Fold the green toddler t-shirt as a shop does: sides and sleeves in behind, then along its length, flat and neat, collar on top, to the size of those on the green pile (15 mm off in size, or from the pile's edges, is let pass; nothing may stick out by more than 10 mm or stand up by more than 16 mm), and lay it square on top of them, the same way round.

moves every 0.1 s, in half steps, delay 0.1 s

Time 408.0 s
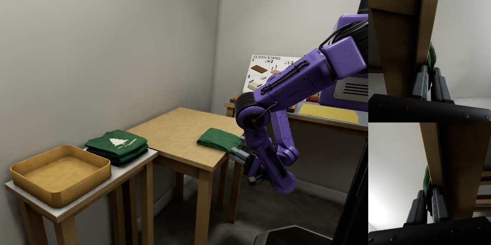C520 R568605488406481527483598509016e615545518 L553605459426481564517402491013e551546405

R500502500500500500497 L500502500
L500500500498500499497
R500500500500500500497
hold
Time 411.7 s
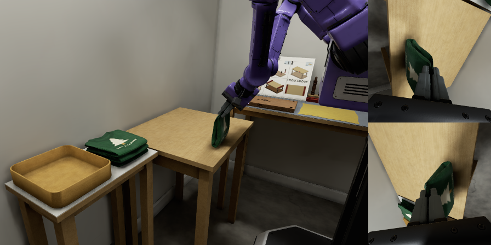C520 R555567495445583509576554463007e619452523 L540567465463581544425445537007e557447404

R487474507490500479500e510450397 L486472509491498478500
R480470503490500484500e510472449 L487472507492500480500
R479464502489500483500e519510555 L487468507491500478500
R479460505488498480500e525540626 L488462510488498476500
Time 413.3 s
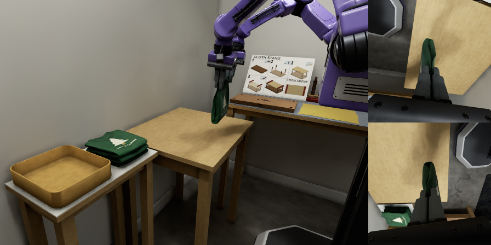C520 R550541500485598487591509459007e630454536 L537541471502597525409491541007e590437418

L502496501
hold
hold
hold
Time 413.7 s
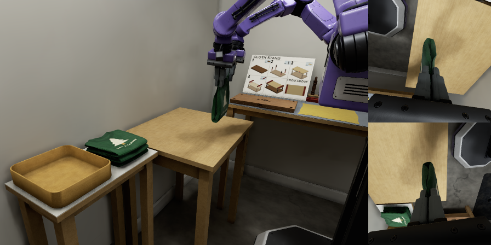C520 R551540500486598486591507459007e630454537 L537540471504597524409493542007e590437418

hold
hold
hold
hold
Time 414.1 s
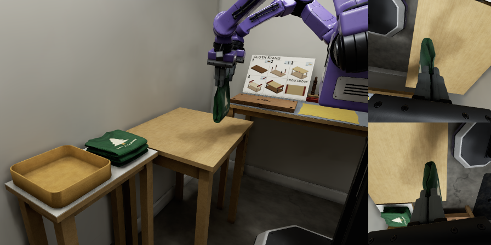C520 R551540500486598486591507459007e630454537 L537540471504597525409493542007e590437418

hold
hold
L500500500
hold
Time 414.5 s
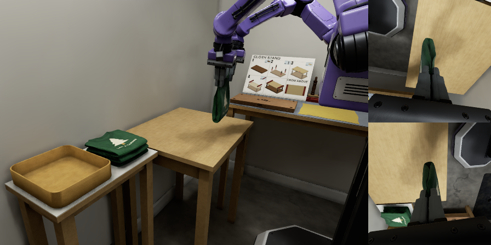C520 R551540500486598486591507459007e630454537 L537540471504597525409493542007e590437418

hold
Le490498493
Le481494481
Le473492475
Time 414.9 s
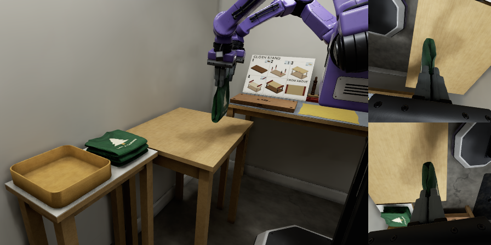C520 R551540500486598486591507459007e630454537 L537540471504597524409493542007e590437418

hold
hold
hold
hold
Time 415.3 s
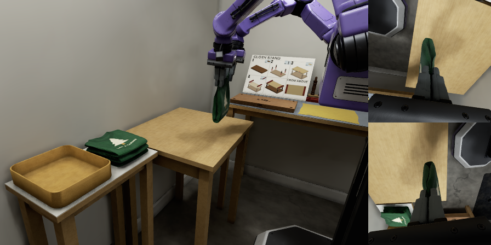C520 R550540500486598486591507459007e630454537 L537540471504597525409493542007e587436415

hold
hold
hold
B500500503
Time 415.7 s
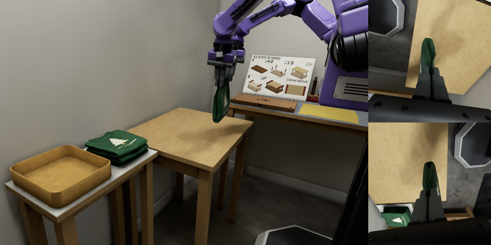C520 R551540500486598486591507459007e630454537 L537540471503597525409493542007e587435415

B501500510
B502500519
B503500527
B504500535
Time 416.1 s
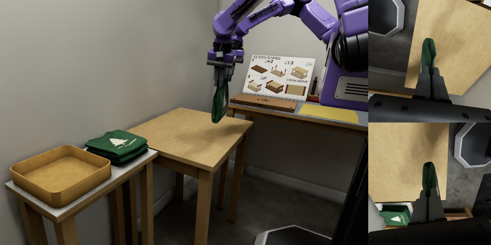C520 R549540498486598485592507461007e627454536 L536540468503597524408493539007e587435413

R499498497 L499500497 B505500542
L499500497 B505500548
R499498497 B505500554
L499500497500498500500 B506500560
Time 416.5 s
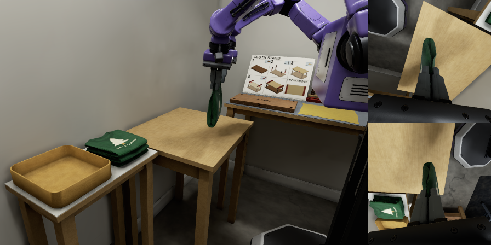C520 R539540486489598484596507472007e612454534 L530540455500597525404493528007e587435407

B507500566
L499500497 B508501571
B508501575
B508501578
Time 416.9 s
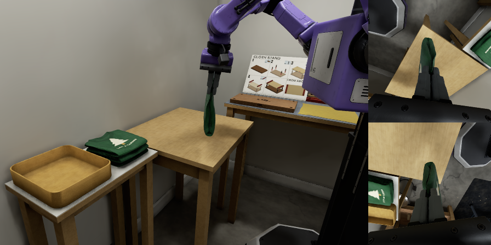C520 R527540464492598482599507491007e590454526 L524540432495597524401493508007e590435396

R501500498502498501500 B509501580
B509501582
B509501583
B509501584
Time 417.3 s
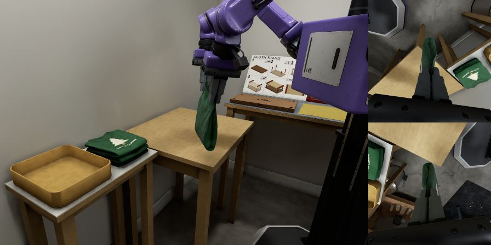C520 R519540436496598481598507516007e565454510 L524540404489597522402493484007e596435385

B509501584
B509501582
B508501580
B508501578
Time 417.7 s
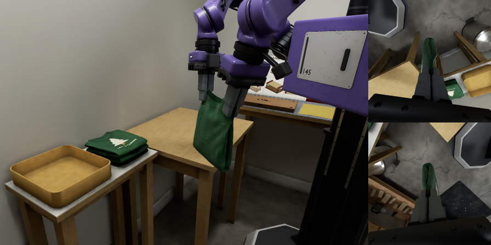C520 R518540404501598481591507540007e544454488 L531540374484597519409493460007e605435374

B508501575
B508501570
B507501565
R502500501498500499504 B506501560
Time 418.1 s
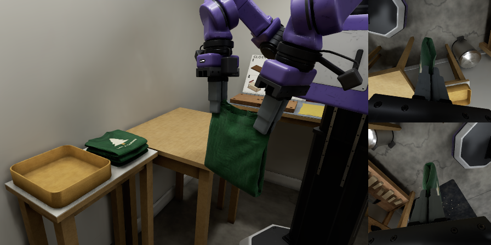C520 R524540377505598482580507560007e530454464 L543540351480597515420493440007e616435367

R501498503 B505501554
B505501547
R499498502500500500500 B504501541
L499500502 B503501534
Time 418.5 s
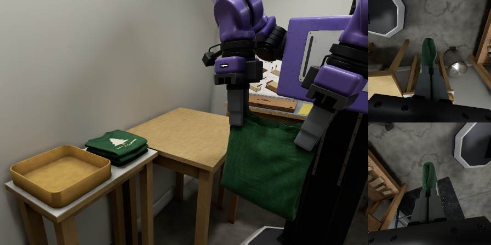C520 R532540358508598482569507572007e524454445 L555540335478597511431493428007e624435364

R499500502 B503500526
B502500518
B501500511
R498500504 L498500504 B502500504
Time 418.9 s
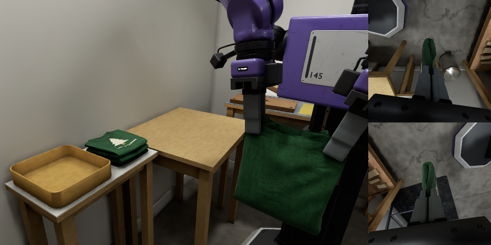C520 R537540349510598483563507578007e522454435 L562540328477597510437493423007e628435363

B507500501
L497500501 B516500499
B526500499
B535500497
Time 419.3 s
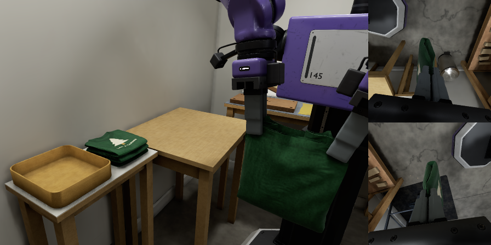C520 R536539347510598483562507578007e519454432 L561539326477597509438492422007e627436360

B543500497
B551500497
B557500497
B562500498
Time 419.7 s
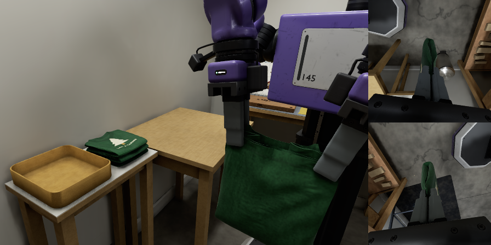C520 R523540333510598483562507578007e507454419 L548540313477597509438493422007e614436347

B566500498
B569500499
B570500499
B569500499
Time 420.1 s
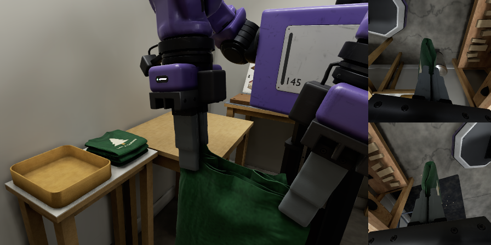C520 R503540313510598483562507578007e488454399 L528540293477597509438493422007e595436327

B567500499
B564500499
B560500499
B555500499
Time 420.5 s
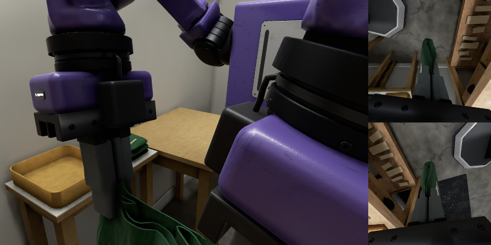C520 R483540292510598483562507578007e467454378 L508540272477597509438493422007e574436306

B548500499
B540500499
B532500499
B523500500
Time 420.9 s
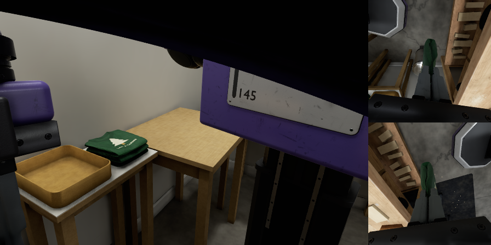C520 R468540277510598484562507578007e453454363 L493540256477597510437493422007e559436291

B513500500
hold
hold
hold
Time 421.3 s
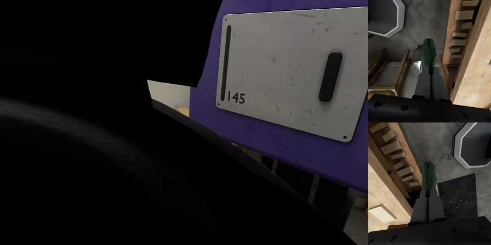C520 R463540272510598484563507578007e448454359 L487540252477597510437493423007e554436286

hold
hold
hold
hold
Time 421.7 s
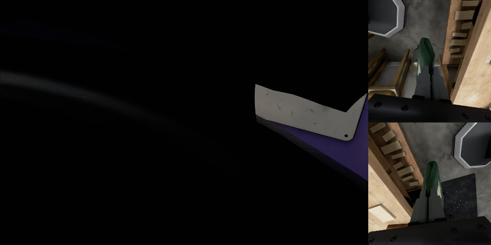C520 R463540273510598483563507578007e448454359 L488540252477597509437493422007e555436286

hold
hold
hold
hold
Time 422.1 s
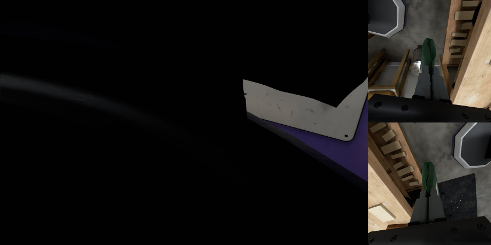C520 R464540273510598483562507578007e448454359 L488540252477597509437493422007e555436286

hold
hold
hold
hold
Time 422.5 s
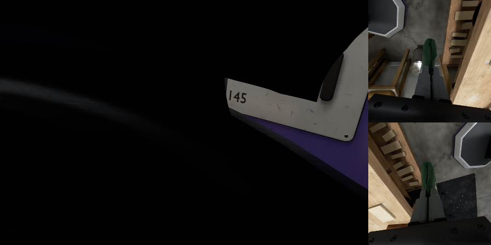C520 R463540273510598483562507578007e448454359 L488540252477597509437493422007e555436286

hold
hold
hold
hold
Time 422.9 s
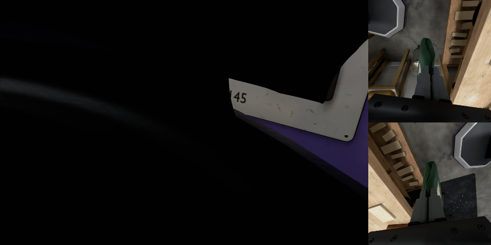C520 R463540273510598483562507578007e448454359 L488540252477597509437493422007e555436286

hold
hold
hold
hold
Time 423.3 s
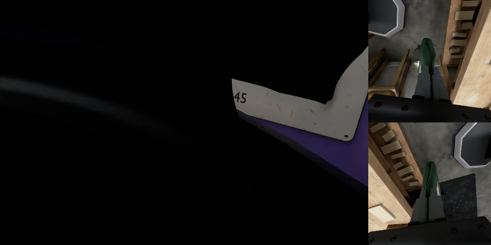C520 R463540273510598483562507578007e448454359 L488540252477597509437493422007e555436286

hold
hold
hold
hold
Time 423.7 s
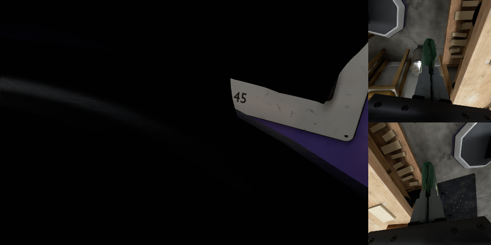C520 R463540273510598483562507578007e448454359 L488540252477597509437493422007e555436286

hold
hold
B500500498
B501500494
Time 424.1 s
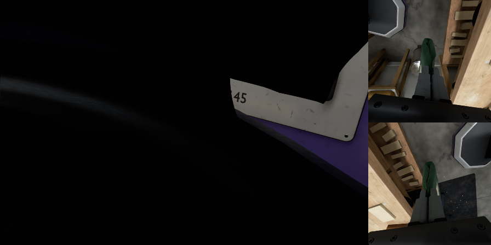C520 R463540273510598483562507578007e448454359 L488540252477597509437493422007e555436286

B502500488
B503500481
B504500474
B505500467
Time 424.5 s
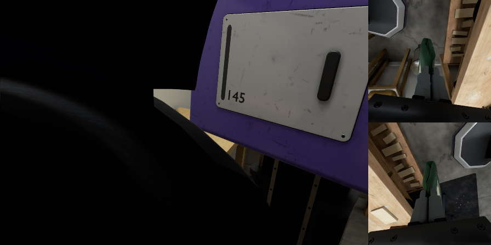C520 R461540275509598483565507576007e448454362 L485540254477597510435493424007e552436286

R499500502 L499500502 B506500462
B508500456
R499500502 L499500502 B509500451
L497500501 B509500445
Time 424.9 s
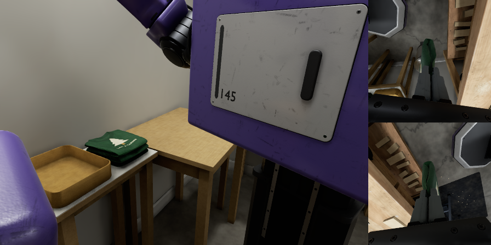C520 R451540285507598482573507568007e448454372 L473540260479597513427493432007e543436285

B509499440
B510499436
B511499432
R499500502 B512499428
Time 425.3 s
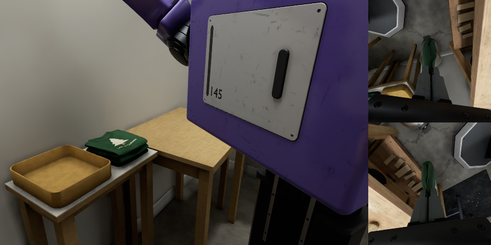C520 R438540302504598481584507554007e450454388 L455540274481597516416493446007e529436286

R499500502500502500500 L500500500500502500500 B513499424
L499500502 B513499422
B513499419
B514499417
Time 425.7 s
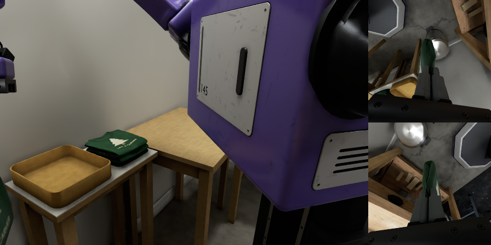C520 R426540326500598481594507534007e457454408 L436540295485597520406493466007e511436290

B514499415
B514499414
B514499414
B514499414
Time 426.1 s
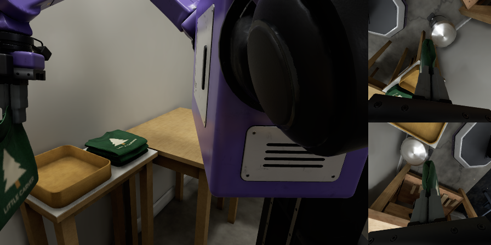C520 R419540356495598481599507509007e470454427 L422540324491597523401493491007e493436300

B514499414
B514499415
B514499417
B513499419
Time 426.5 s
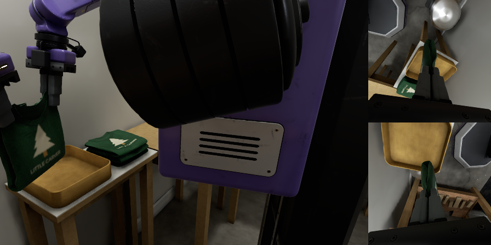C520 R421540387490598483598507484007e488454443 L415540355497597525402493517007e478436314

B513499421
B513499424
B512499428
B511499432
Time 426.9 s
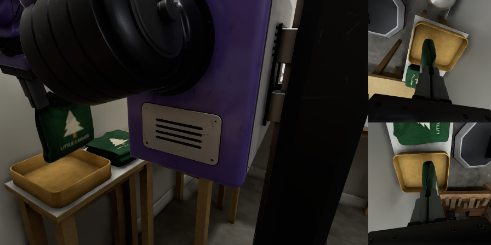C520 R429540415487598486592507461007e507454453 L416540385503597524408493539007e467436330

B510499436
B510499441
B509499446
B508499451
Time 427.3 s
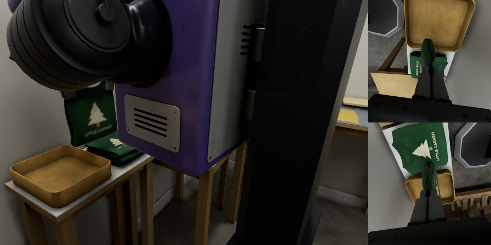C520 R440540435484598489582507444007e525454457 L422540409508597523418493556007e461436345

L499500497 B507499457
R499498497 B506499463
B505499469
B504499475
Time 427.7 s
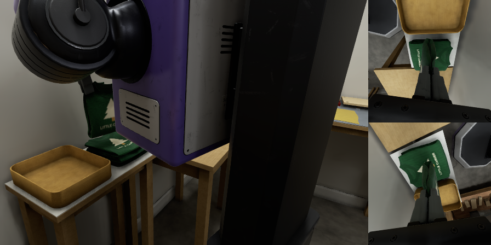C520 R450540448483598491574507433007e537454459 L428540424511597522426493567007e459436356

B503500481
R498500499 B502500487
L499498497
hold
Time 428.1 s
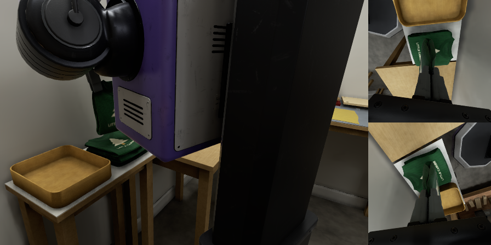C520 R455540453482598492570507429007e543454459 L432540431512597521430493571007e459436361

hold
hold
hold
R500500500
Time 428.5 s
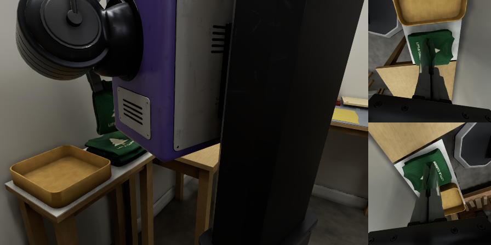C520 R455540453482598492570507429007e543454458 L432540431512597522430493571007e459436361

L500500500
hold
hold
hold
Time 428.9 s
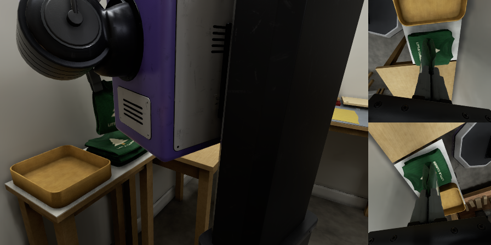C520 R455540453482598492570507429007e543454458 L432540431512597522430493571007e459436361

hold
hold
hold
hold
hold
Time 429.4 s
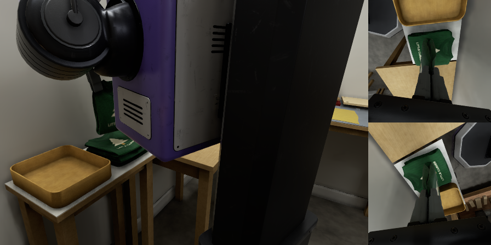C520 R455540453482598492570507429007e543454458 L432540431512597522430493571007e459436361

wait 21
R503500499 L504500497500498500500
R505500498500498500500 L509500496
R511500497498494499500 L515500492498494499500
R515502497498492499500 L522502489498492499500
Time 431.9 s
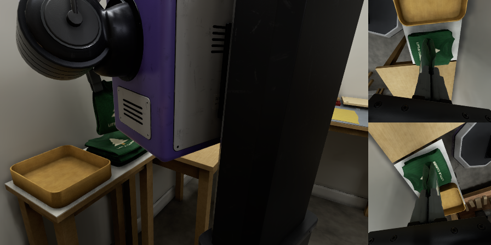C520 R456540453482598492570507429007e543454459 L432540430512597522430493571007e459435361

R519504494499490497500 L528502485498490499500
R522504493499488497500 L532504483499490497500
R522506491499488497500 L533506483499488497500
R522506491499488497500 L533508483497488496500
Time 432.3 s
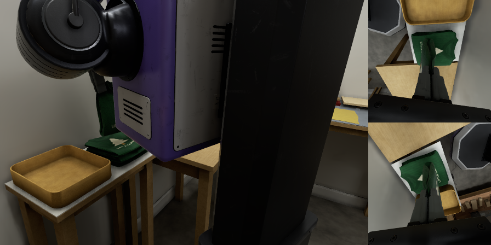C520 R458540452484598491574506433007e545454459 L436540428511597521426494567007e463435359

R522508491499488497500 L533510483496488498500
R523510494497488496500 L533510483496488498500
R522510493497488496500 L533510483497488496500e521496490
R522512493496488498500 L533510483499488497500e517496489
